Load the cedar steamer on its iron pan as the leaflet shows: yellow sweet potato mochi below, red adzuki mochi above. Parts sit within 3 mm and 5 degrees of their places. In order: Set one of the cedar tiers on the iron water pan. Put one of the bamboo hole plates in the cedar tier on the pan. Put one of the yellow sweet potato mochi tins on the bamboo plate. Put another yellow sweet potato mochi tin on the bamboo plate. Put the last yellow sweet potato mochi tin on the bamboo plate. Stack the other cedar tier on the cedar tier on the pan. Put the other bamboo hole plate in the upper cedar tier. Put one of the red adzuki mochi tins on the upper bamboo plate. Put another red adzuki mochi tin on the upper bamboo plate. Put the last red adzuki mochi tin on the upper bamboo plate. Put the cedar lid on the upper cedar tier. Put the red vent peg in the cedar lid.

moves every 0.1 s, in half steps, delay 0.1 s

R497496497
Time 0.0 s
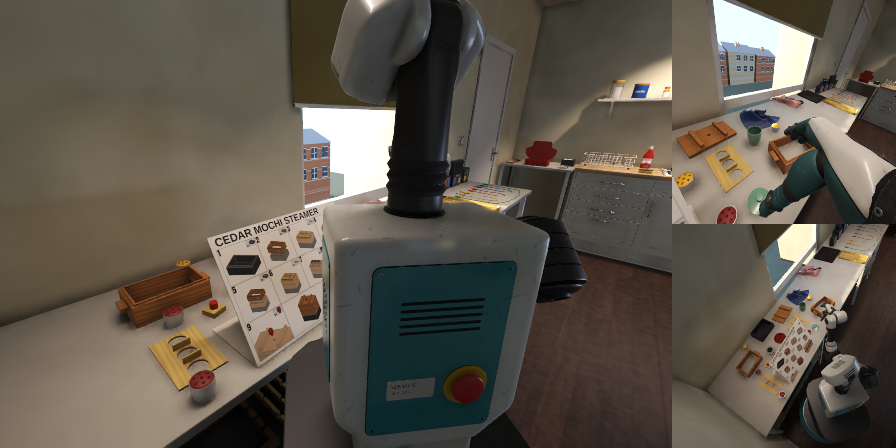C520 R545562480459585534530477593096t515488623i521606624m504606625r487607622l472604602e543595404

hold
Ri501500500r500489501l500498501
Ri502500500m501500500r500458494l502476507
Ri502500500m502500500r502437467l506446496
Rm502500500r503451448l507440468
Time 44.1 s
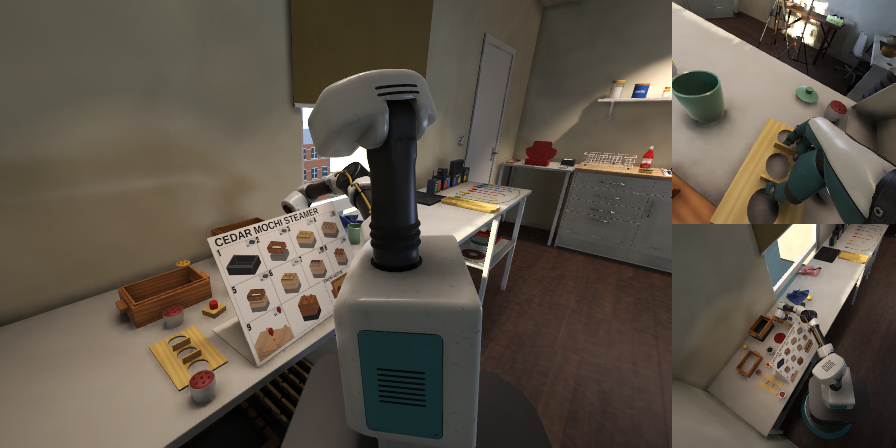C520 R492622520510593535586509450037t515509625i515580625m506544571r490540563l479539557e516545465

R500460496500498500500m500500497r500500497l500500498
R488438492503490499500
R471424491506478496500m500500497r500501497l500500498
R454420489508468493500
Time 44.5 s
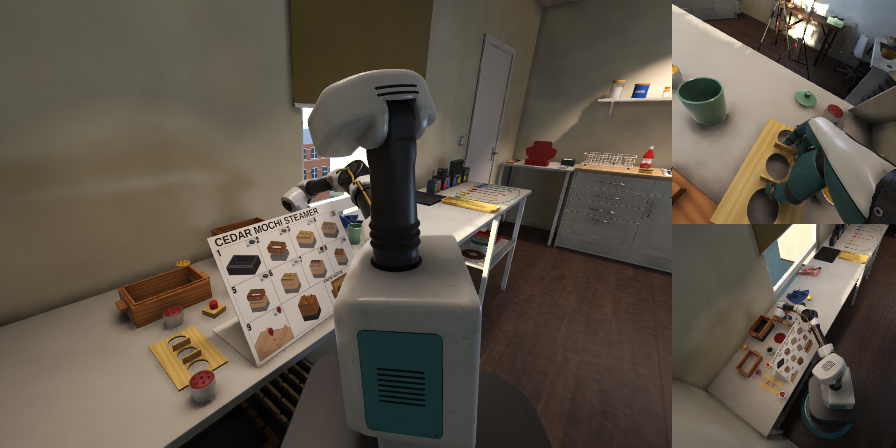C520 R492617520509593535587509452037t515510625i515579625m506544567r490540559l479539554e517543465

R445424489509462491500t500513499m500500497r500501498l500501498
R443428488509460491500
R443430488509460491500
R443430488510460494500m500501499r500501499l500501499
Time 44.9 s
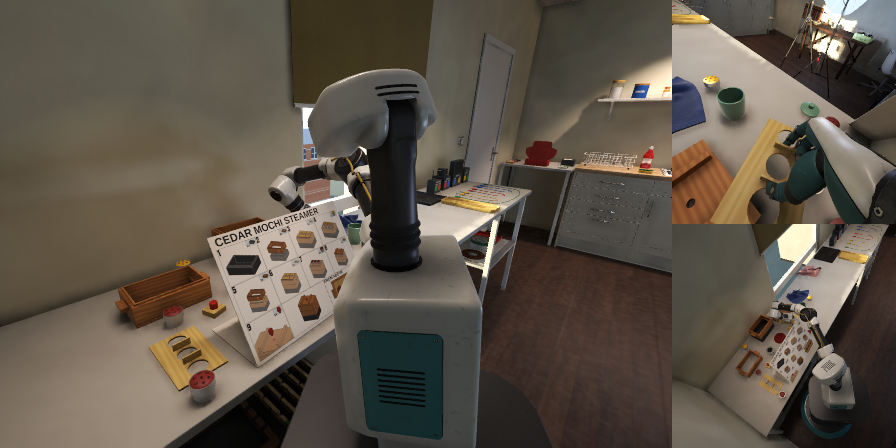C520 R482603519505591542596506474037t515510625i515579625m506544564r490541557l479540552e514534461

R443430488510460494500
R445432489508460493500
R449436491508462493500r499502499l500501500
R461452492507472495500
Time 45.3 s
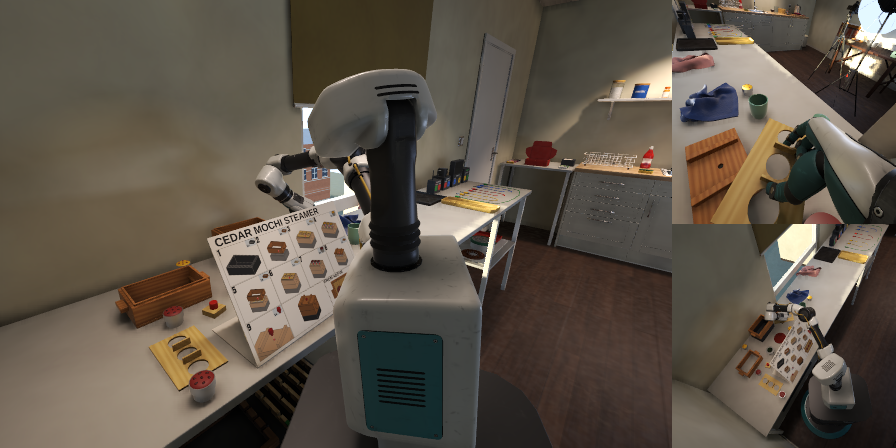C520 R471590518498588547600502500038t515510625i515579625m506545563r490542556l478541551e510525456

R480470495
hold
R501496498500500500500
hold
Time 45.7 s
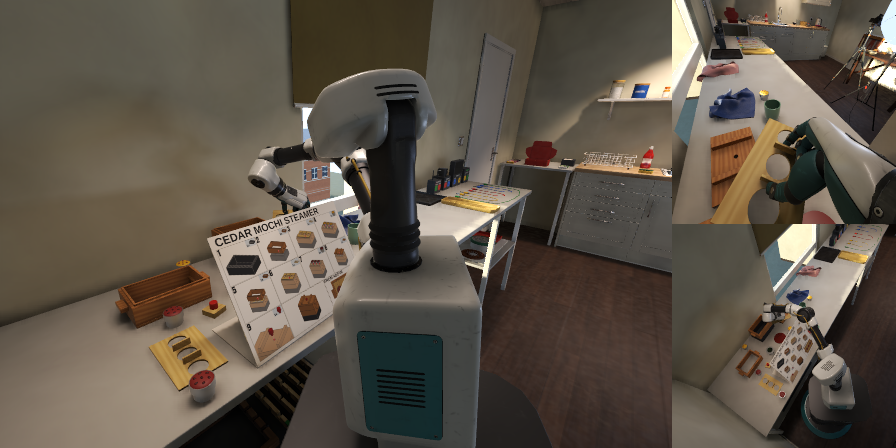C520 R465584517494587550599500513038t515510625i515579625m506545563r490543556l478542551e508521453

R502496496
hold
B498496505
B494490515
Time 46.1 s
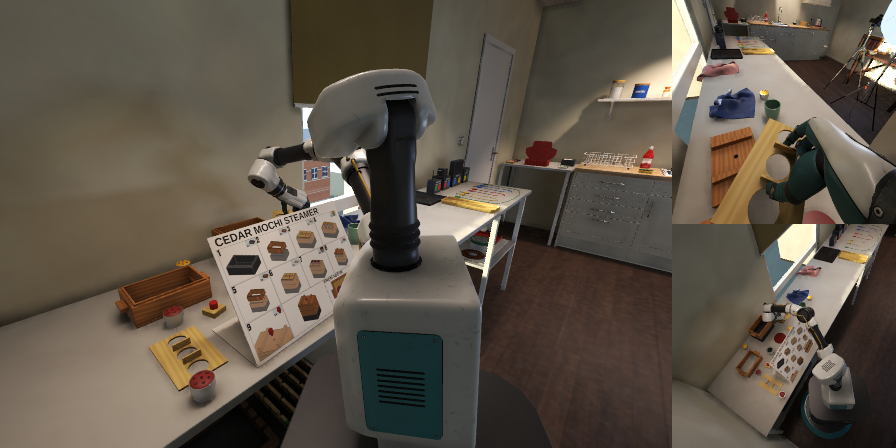C520 R465584517494587549599499513038t515510625i515579625m506545563r490543556l478542551e508521453

B490481527
B487474536
B484468544
B482465549
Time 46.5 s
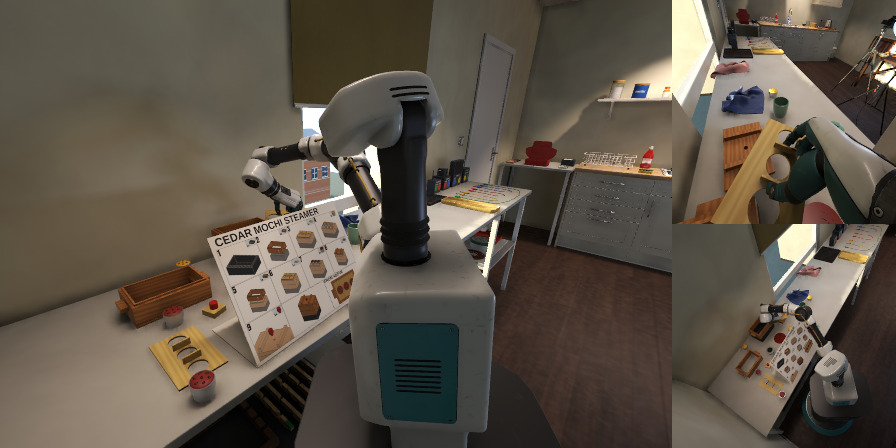C520 R457584518490587549598500521038t515510625i515579625m506545563r490543556l478542551e506521457

B480462553
B481462553
B482464551
B483467547
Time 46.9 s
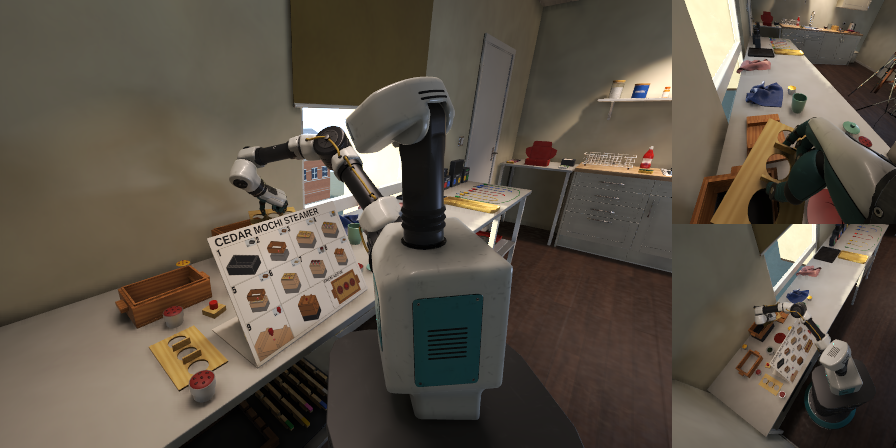C520 R442584520483587547594500535038t515510625i515579625m506545563r490543556l478542551e499521466

B485471540
B488477532
B492485522
B496493510
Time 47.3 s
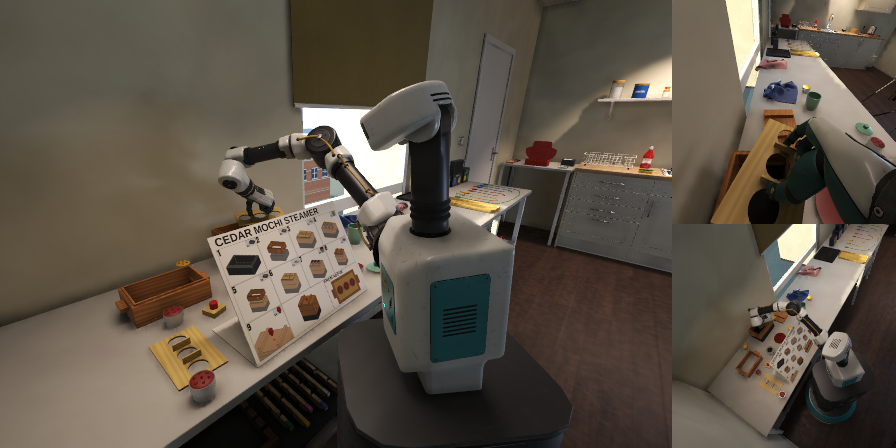C520 R431585519478587545589500545038t515510625i515579625m506545563r490543556l478542551e493521472

hold
hold
hold
hold
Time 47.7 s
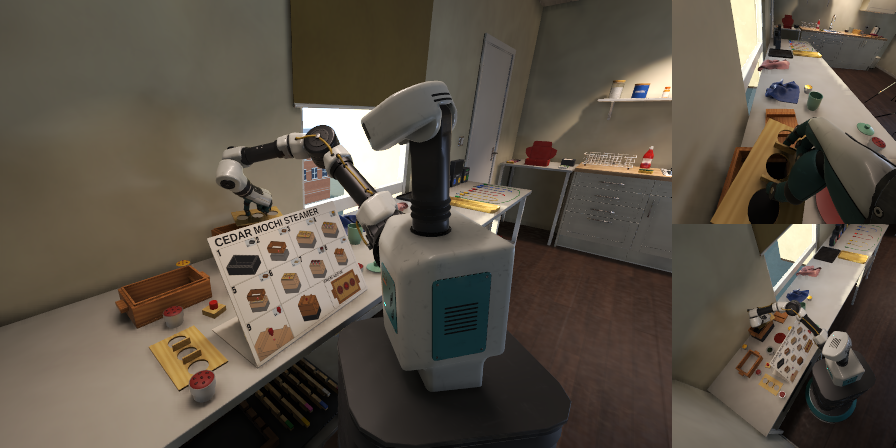C520 R430584518478587545589499546038t515510625i515579625m506545563r490543556l478542551e492521473

hold
hold
hold
hold
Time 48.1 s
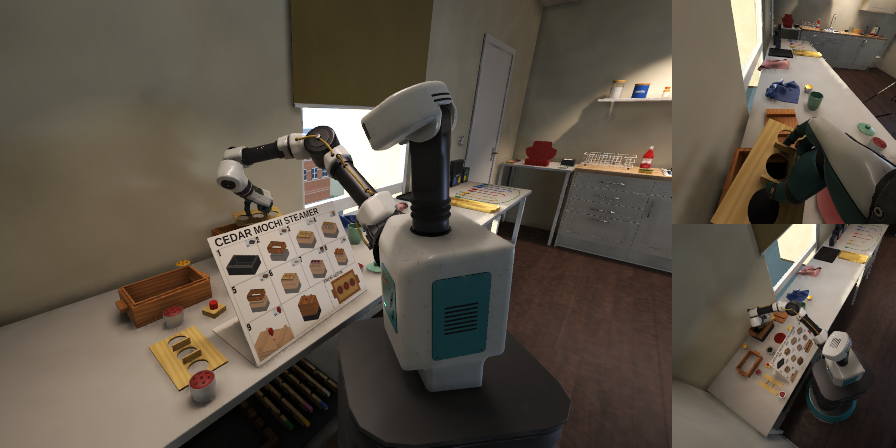C520 R430584519478587544589500546038t515510625i515579625m506545563r490543556l478542551e492521473

R494494497496496496500
R487492498490490490500
R477490497483482486500
R472488497479478481500
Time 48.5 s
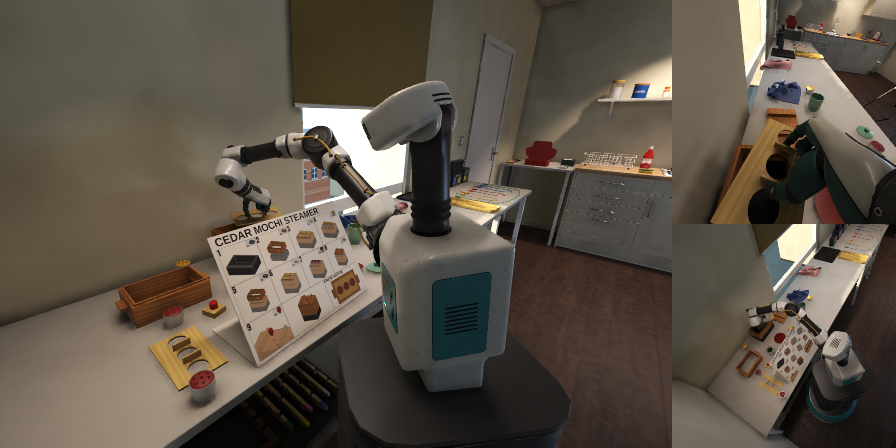C520 R428584519480589540587498549038t515510625i515579625m506545563r490543556l478542551e491521472

R466488497478476480500
R465488498478474477500
R466490497476474478500
R468494495476476478500
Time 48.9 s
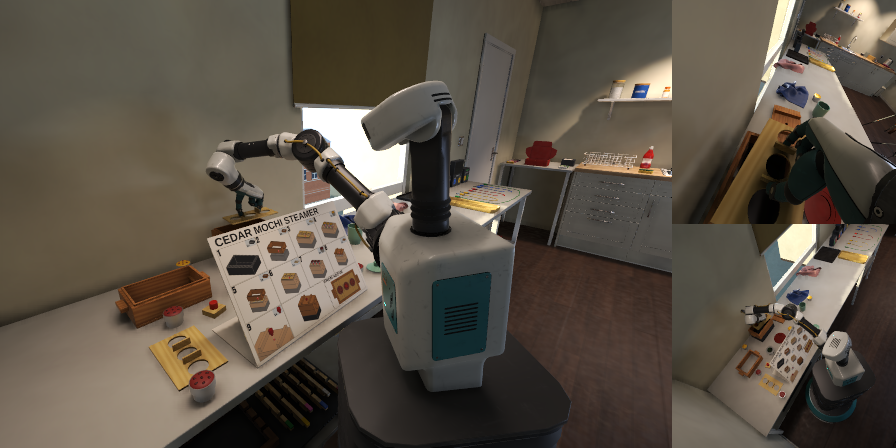C520 R422583518488596524578495563038t515510625i515579625m506545563r490543556l478542551e484523468

R475506497482480484500
R480516497487484487500
R492514497
hold
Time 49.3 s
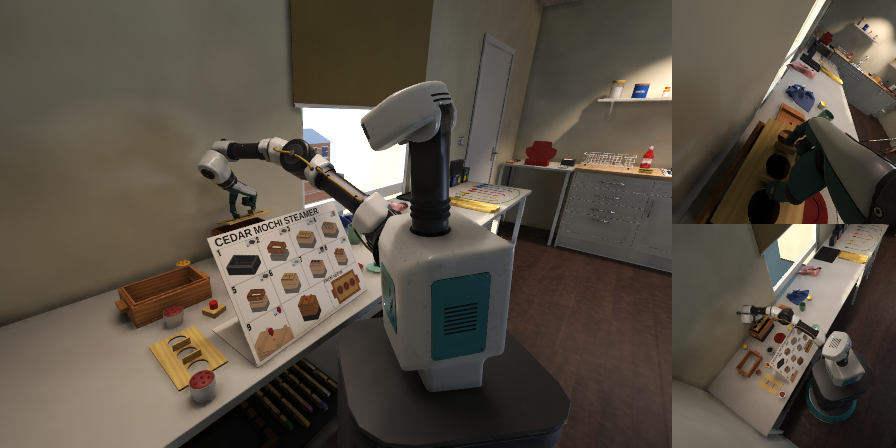C520 R417585517496599511569494572038t515510625i515579625m506545563r490543556l478542551e477529465

hold
hold
hold
R504502499
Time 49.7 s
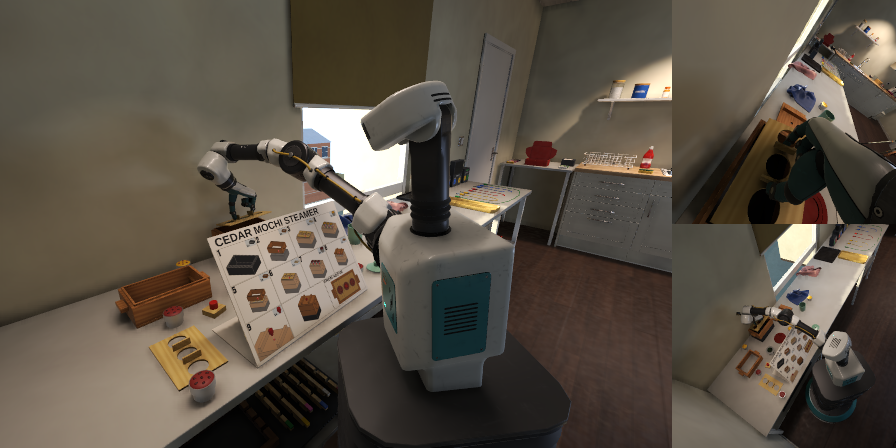C520 R417586517496599511569495573038t515510625i515579625m506545563r490543556l478542551e476530465

R506510500499500499500
R506516500
R504516499
R500510494
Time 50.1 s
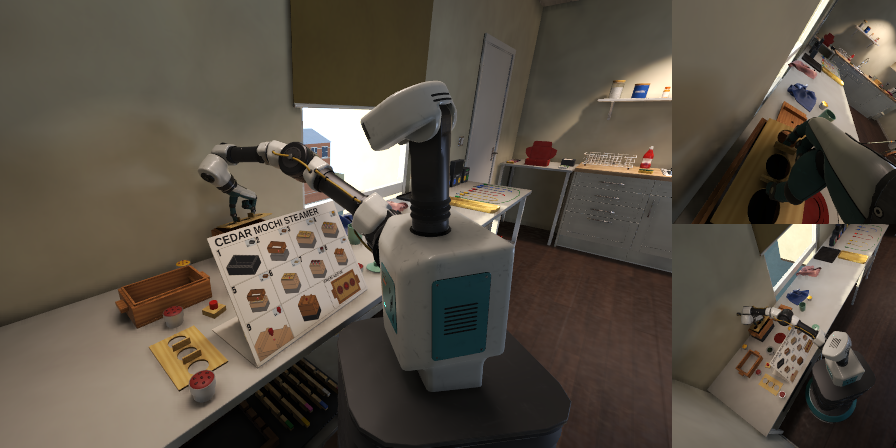C520 R417588517497599511569495573038t515510625i515579625m506545563r490543556l478542551e476531465

R500506492499500501500
R500506494496502504500
R501512499494502506500
R503518503494502506500
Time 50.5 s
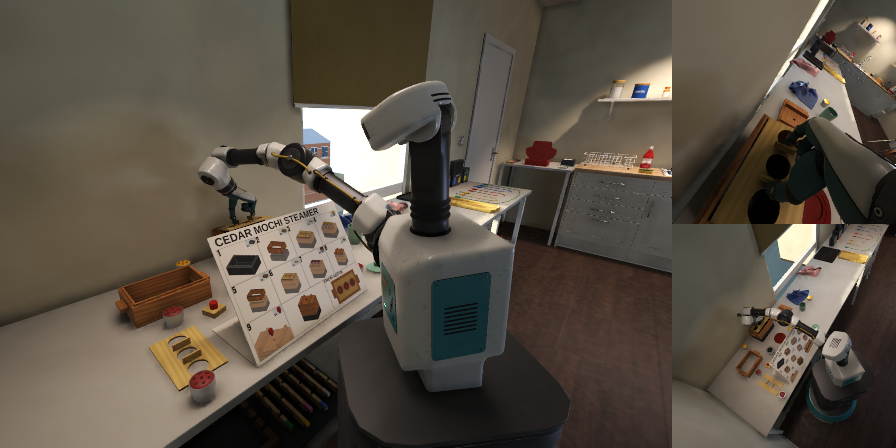C520 R416591517496600509569497572038t515510625i515580625m506545563r490543556l478542551e475532465

R503522503496500504500
R506522500499500504500
R507522499501500504500
R509520494510500510500
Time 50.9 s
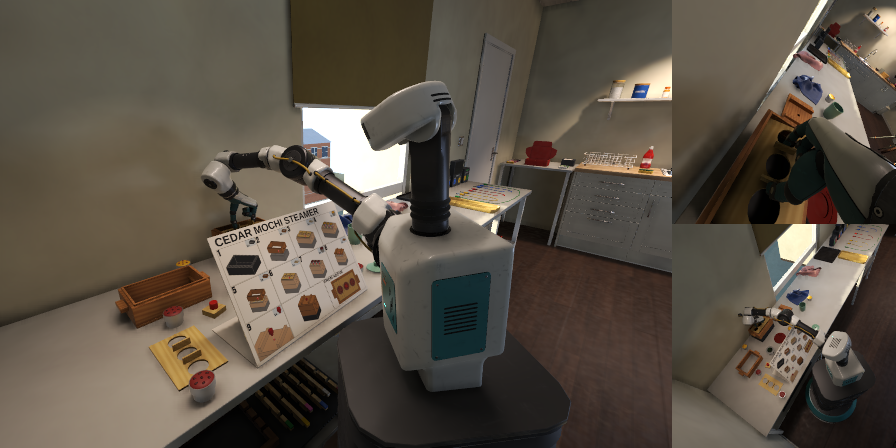C520 R416595517493600507569500572038t515510625i515579625m506545563r490543556l478542551e476533467

R511518492515500516500
R511516489520500520500
R511514489520500520500
R509514492517500517500
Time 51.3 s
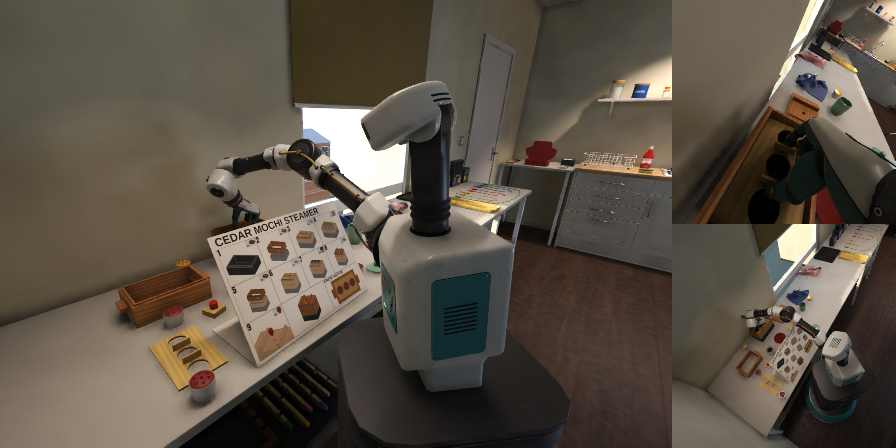C520 R417600517483597516569500572038t515510624i515579625m506545563r490543556l478542551e481529470

R507510493513500513500
R504504496507500507500
hold
hold
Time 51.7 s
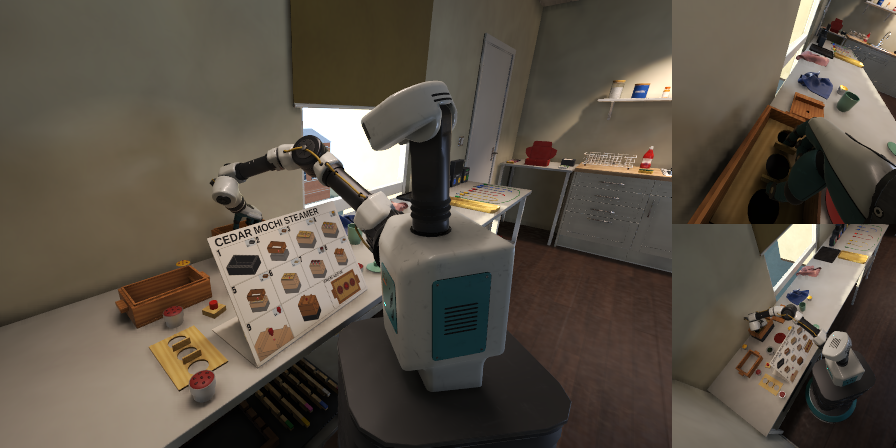C520 R417602516476594523569500572038t515510624i515580625m506545563r490543556l478542551e484527471

hold
R503498497500500500500t500506500i500494500
Rt500501500i500500501
Rt500498500i500502500
R504498499t500496500i500503500
Rt500489500i500512500m500499503r500499502l500499501
Rm500499507r501496503l501497503
